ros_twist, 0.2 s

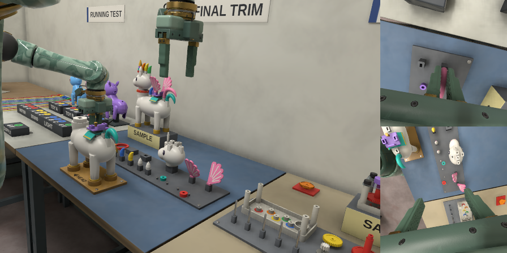R 481 -193 302, 0 0 -100, 100 -7 0, 76. L 553 247 39, 0 0 -100, 100 -7 0, 11. Base. Camera -50 -652 355, 77 59 -25, 62 -78 8

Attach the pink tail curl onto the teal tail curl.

right_twist: {linear: {x: 0.000, y: 0.000, z: 0.000}, angular: {x: 0.00, y: 0.00, z: 0.00}}
right_gripper: {position: 0.076}
left_twist: {linear: {x: -0.009, y: -0.010, z: 0.059}, angular: {x: 0.00, y: 0.00, z: 0.00}}
left_gripper: {position: 0.000}
cmd_vel: {linear: {x: 0.000, y: 0.000}, angular: {z: 0.00}}
